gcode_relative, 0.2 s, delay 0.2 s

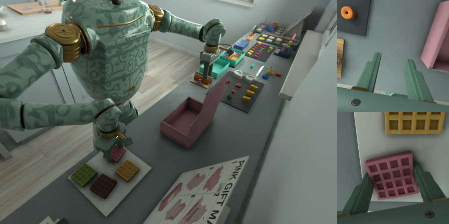R 373 -313 798, 1 1 -100, 23 -97 -1, 58. L 468 220 941, 10 -1 -100, 0 -100 1, 35. Base. Camera 732 -547 1389, -38 63 -67, 81 58 8

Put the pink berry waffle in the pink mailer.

T1 G91 G1 X0.5 Y0.0 Z15.9 A0.0 B0.0 C0.0 S57.1
